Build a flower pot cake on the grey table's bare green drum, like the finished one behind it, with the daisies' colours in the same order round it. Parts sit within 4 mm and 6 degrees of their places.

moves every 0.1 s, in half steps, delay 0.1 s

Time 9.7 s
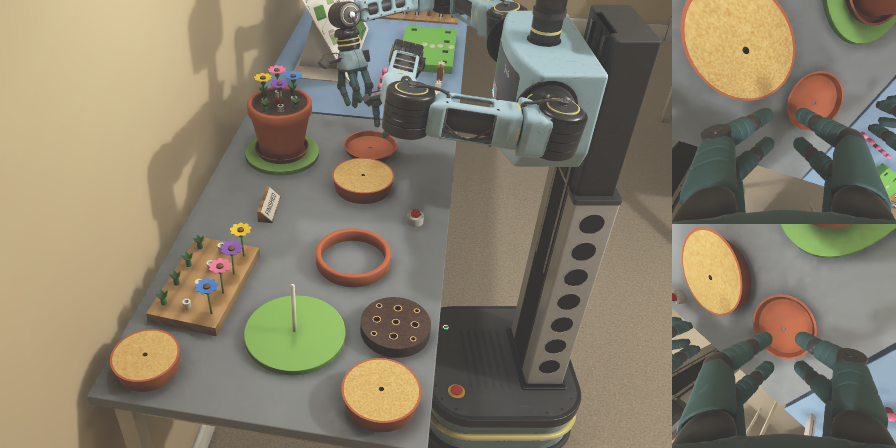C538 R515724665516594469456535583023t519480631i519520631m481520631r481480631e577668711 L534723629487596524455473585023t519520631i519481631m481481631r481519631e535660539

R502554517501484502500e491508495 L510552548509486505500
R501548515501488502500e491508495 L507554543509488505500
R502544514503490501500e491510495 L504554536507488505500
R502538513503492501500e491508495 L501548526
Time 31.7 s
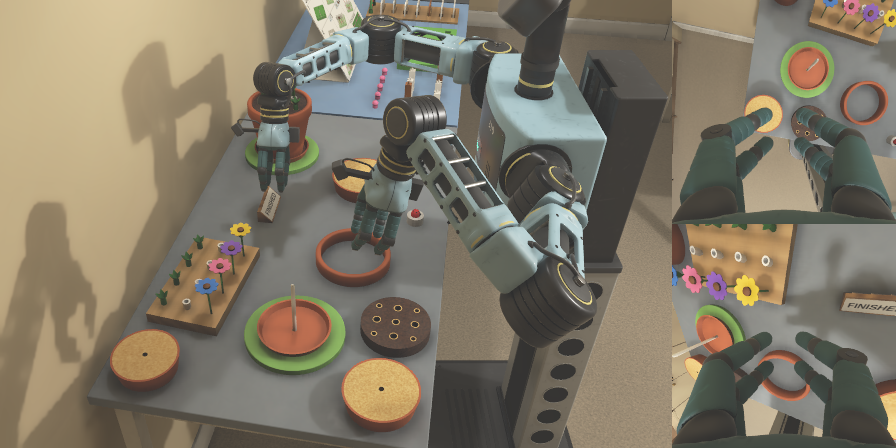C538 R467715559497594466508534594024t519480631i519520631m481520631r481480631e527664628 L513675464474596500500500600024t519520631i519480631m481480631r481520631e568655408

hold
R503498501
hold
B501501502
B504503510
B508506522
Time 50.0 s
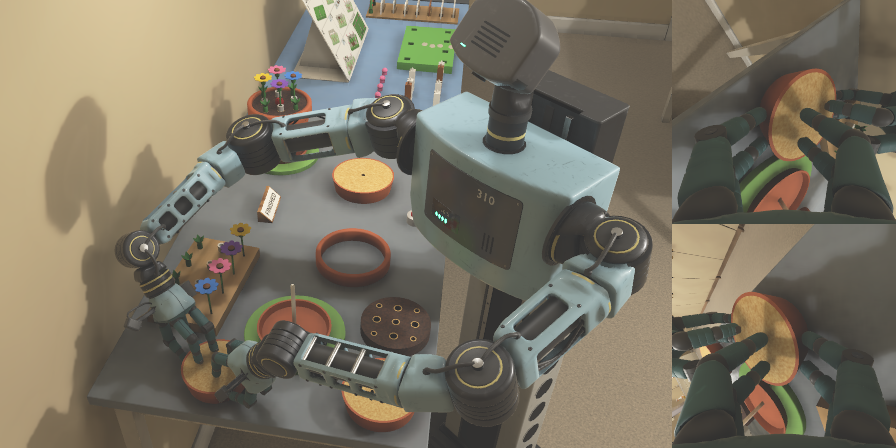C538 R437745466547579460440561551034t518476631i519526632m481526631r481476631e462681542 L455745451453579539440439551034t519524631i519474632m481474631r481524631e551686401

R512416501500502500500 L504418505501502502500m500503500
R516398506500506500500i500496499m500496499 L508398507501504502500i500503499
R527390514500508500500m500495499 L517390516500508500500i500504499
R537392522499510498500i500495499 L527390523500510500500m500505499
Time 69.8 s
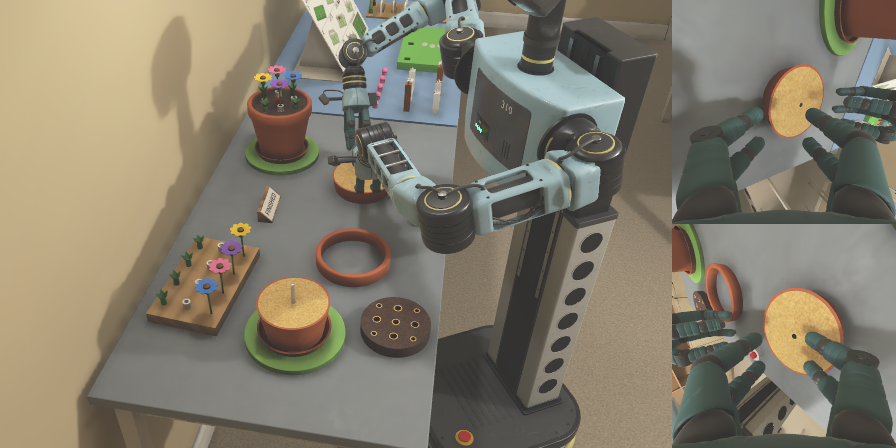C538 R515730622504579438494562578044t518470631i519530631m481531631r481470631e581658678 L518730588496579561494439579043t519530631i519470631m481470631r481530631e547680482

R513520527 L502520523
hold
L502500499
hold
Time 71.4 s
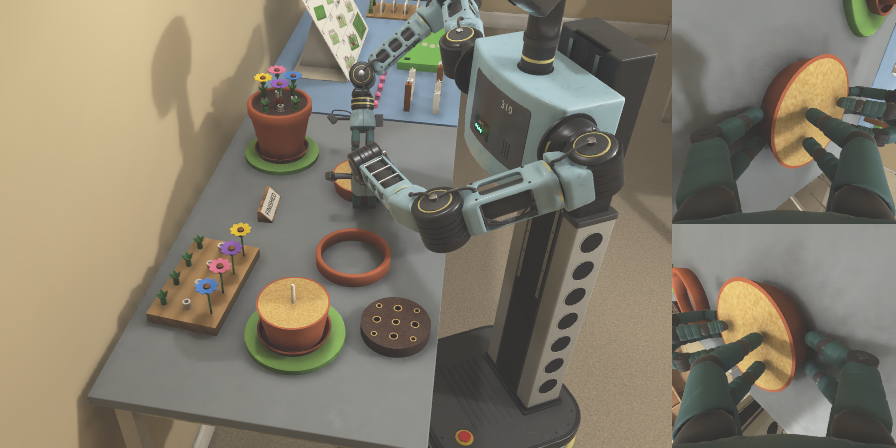C538 R518748627500579439500561579044t518470631i519530631m481531631r481470631e578660679 L518748597501578562501438578043t519530631i519470631m481470631r481530631e548690494

R502478490 L503480507
R502460495e523498498 L504462505
R499446489m500497499 L501446497
R484440461498498501500i500497500m500496499 L485440469500498500500i500503499m500504499
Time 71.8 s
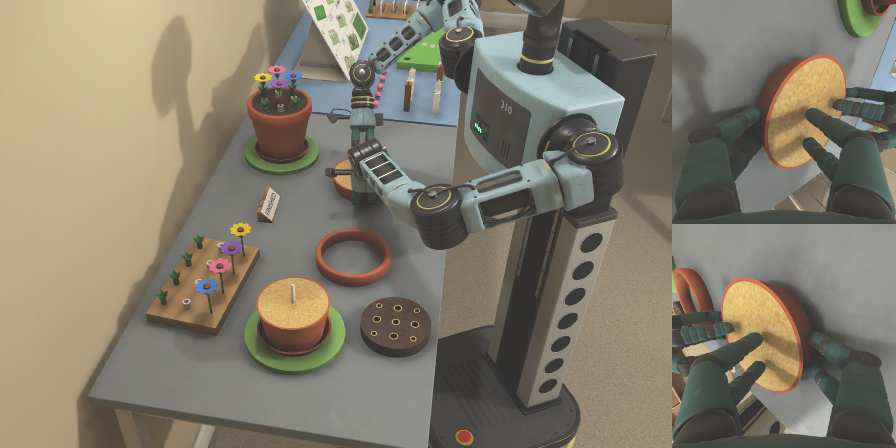C538 R518745625500579439500561579046t518470631i519533631m481533632r481470631e579659678 L518745598501579562500438579046t519530631i519467631m481467631r481530631e547688494

R466444430i500496500m500495499 L468442438500496500500i500504499
R450448400498496501500 L451448408
R439452383500494500500i500495500m500494499 L443450392501496502500i500505499m500505500
R436454376498494501500i500495500 L443452386503494501500m500505500
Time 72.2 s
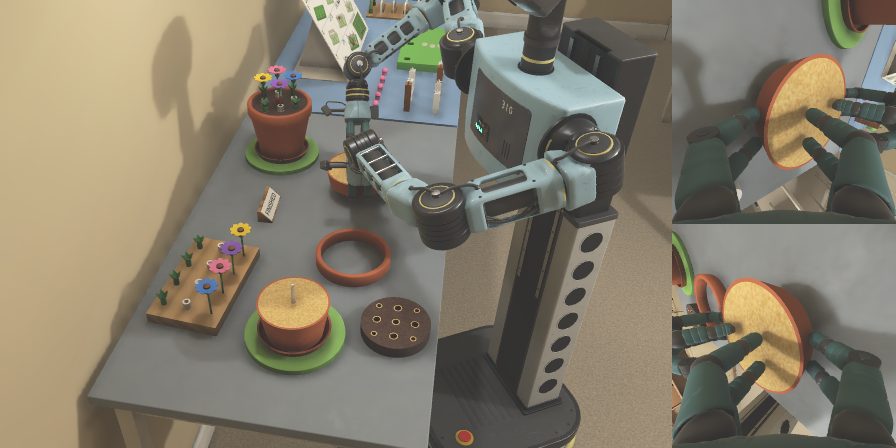C538 R513736617500579439499561579047t518470631i519533631m481533631r481470631e576659679 L513737590500579561499439579046t519530631i519468631m481468631r481530631e547684487

R437454373498494501500i500494500m500493499 L444452385502494499500i500506499m500506500
R440452371498494501500 L446452384500492500500
R442452370498492501500i500493499m500493499 L448452383500492500500m500507499
R446452369498492501500m500492499 L451452379501492502500i500507499
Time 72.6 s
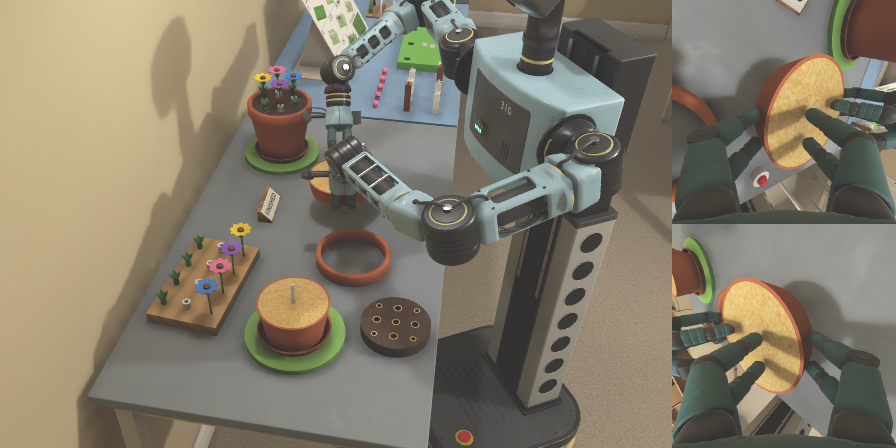C538 R502729597503579439497561579046t518470631i519532632m481532631r481470631e557663677 L503729571497579561496439579046t519530631i519468631m481468631r481530631e550681475

R448454365498492501500 L454452378501492502500i500507500
R452454363498492501500i500493499m500492499e375518429 L459452378503492501500i500507500m500508499
R456454363496492502500i500493499m500492499 L463454378502492499500i500507500
R460452362496492502500i500492499 L467454376502492499500
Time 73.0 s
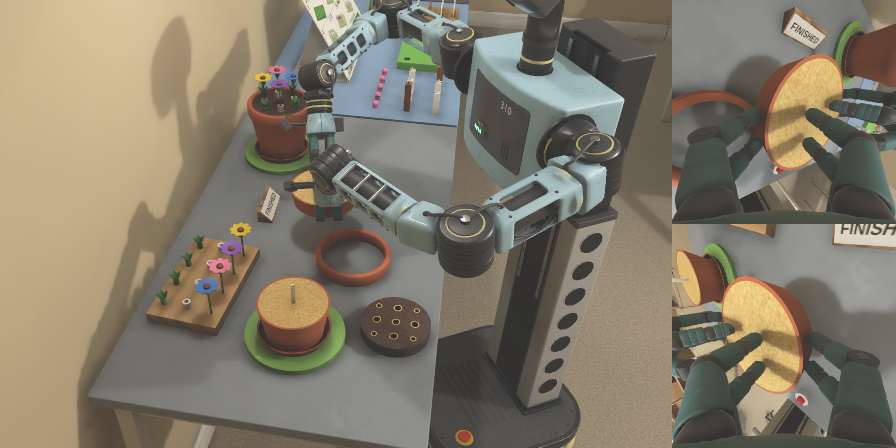C538 R492722577507580440493561579045t518470631i519532631m481531631r481470631e536668669 L495722551494579561493439579045t519530631i519468631m481468631r481530631e554678464

R464452362499492503500m500491499 L469452375500492500500i500508499m500508499
R468452360499492503500 L473452375501490502500
R472452358498492501500 L477452374501490502500i500508499m500509499
R475452357496492502500i500492499e423486377 L483454373503492501500i500508499
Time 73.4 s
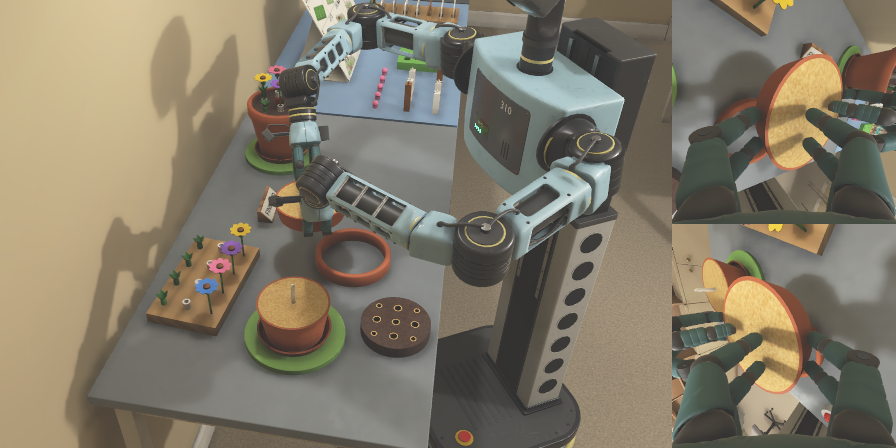C538 R485715555509580440489560579045t518470631i519531631m481531631r481470631e519668654 L489715530491579561489439578045t519530631i519469631m481469631r481530631e559675456

R480452357496492502500 L485454372502492499500e525478470
R483452355496492502500i500491499 L488452373502492499500i500508499m500509499
R488454355496492502500m500491499 L490452374501492502500
R491458358498494501500i500491498 L495456374501492502500m500509499
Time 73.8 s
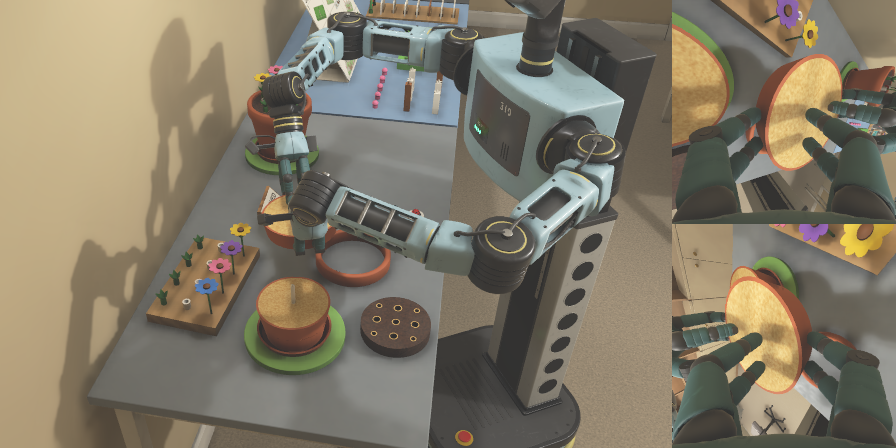C538 R480708532512579441485561578045t518470631i519531631m481531631r481470631e507665634 L485708508488579560484439577044t519530631i519469631m481469631r481530631e564672450

R494464363498494501500 L496464377i500509498
R497478370i500491498 L498478385503494501500m500510499
R498496381496496502500 L499496396
R499526405496496502500 L498524419500496500500
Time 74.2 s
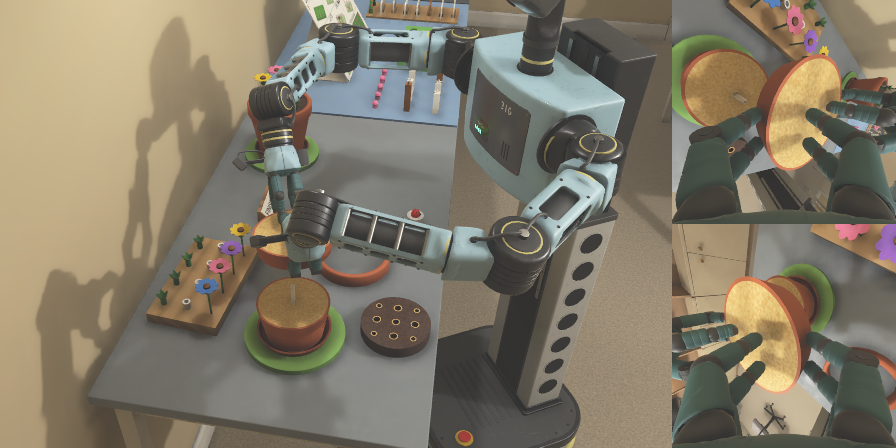C538 R478702510515580442482560578044t518470631i519530631m481530631r481470631e503663612 L484703487486579560481439577043t519530631i519470631m481470631r481530631e568669447

R500548431 L499546443i500507499
R501544462496498502500 L500544471500498500500
R502526481
Ri500493499 Li500506499
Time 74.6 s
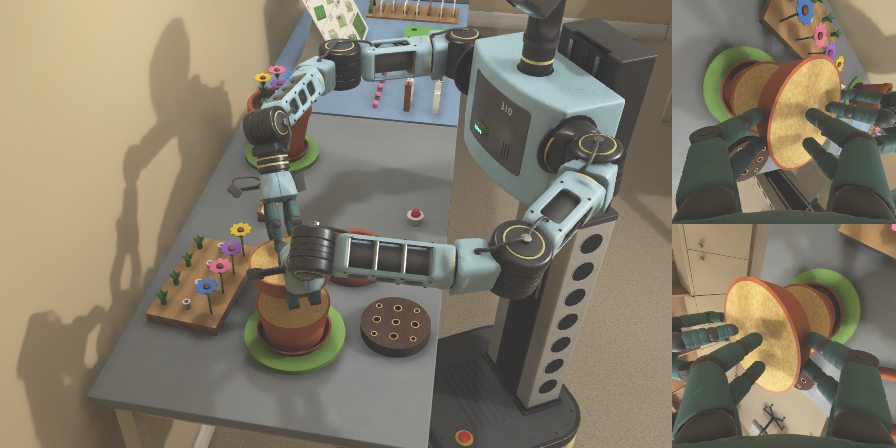C538 R477708498516580442480561577043t518470631i519529631m481529631r481470631e504666599 L483708474485579559480439576042t519530631i519471631m481471631r481530631e568671447

Rm500493499
Li500505500m500508499
hold
R504500500i500494500m500494499 L502500508i500504500m500507499
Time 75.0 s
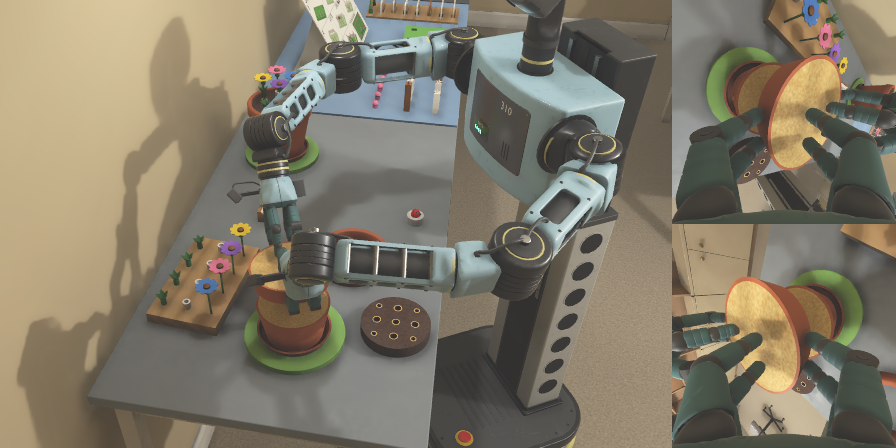C538 R477709497516579441480561577043t518470631i519529631m481529631r481470631e504667598 L483710474485579559479439576042t519530631i519472631m481471631r481530631e568671447

R505504502 L503504510
R506508504 L503508512
R505514502 L503514512
R504518500 L503518510i500504499
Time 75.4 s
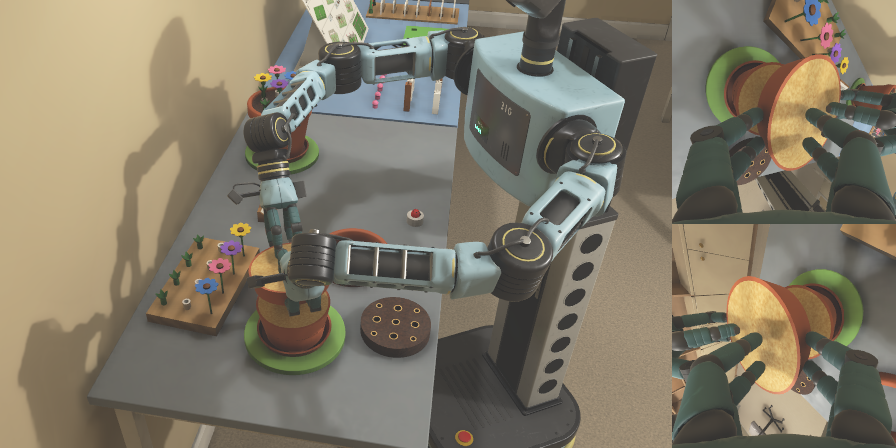C538 R477710497516579441480561577043t518470631i519530631m481529631r481470631e504667598 L483711474485579559479439576042t519530631i519471631m481471631r481530631e569672446

R504522500 L502520508
R504530500i500494499m500495499 L501528506i500503499m500506498
R504546500 L502544508
R504552500 L502552508i500503500
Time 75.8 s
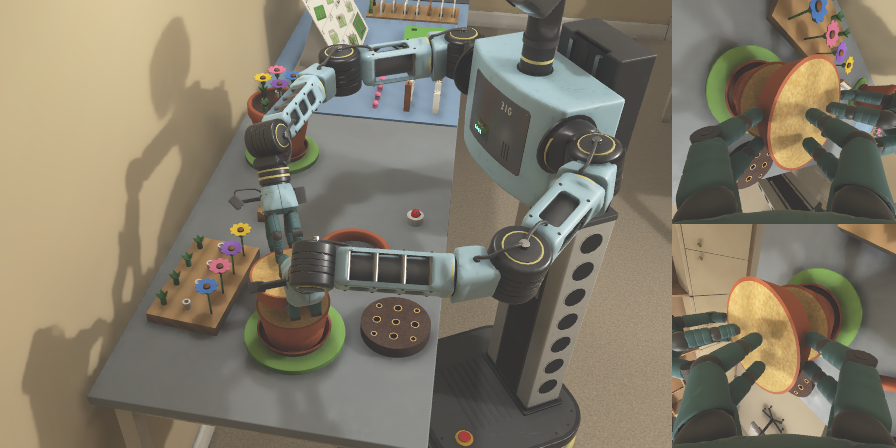C538 R478713497516579441480561577043t518470631i519529631m481529631r481470631e504669598 L483714474485579559479439576043t519530631i519471631m481471631r481530631e569673447

R504546500 L502546508i500503500m500506499
R504532500i500495499 L501530506
R504520500m500496499 L503518507
R504512500 L503510507
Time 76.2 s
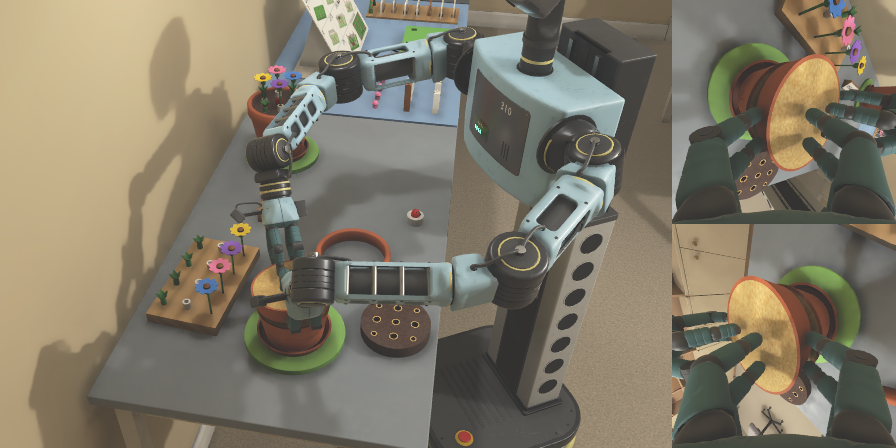C538 R478722497516579441480561577044t518470631i519530631m481529631r481470631e504673598 L483722474485579560479439576044t519530631i519470631m481470631r481530631e569676447

Rm500496499
L501500506
L501498506
Li500503500m500506500
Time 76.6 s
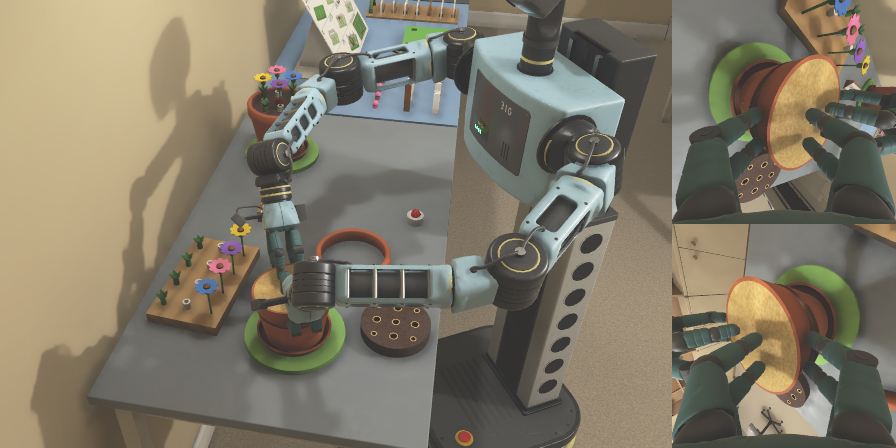C538 R478723497516579441480561577043t518470631i519529631m481529631r481470631e505673598 L483724474485579559480439576043t519530631i519470631m481470631r481530631e569677447

Rm500496500
R501498502 L503498505
R499498512i500496499m500497500 L505498496
R496498524 L507498483
R494496529 L509496478
R494490529i500501500m500501500 L509490478i500499500m500501500
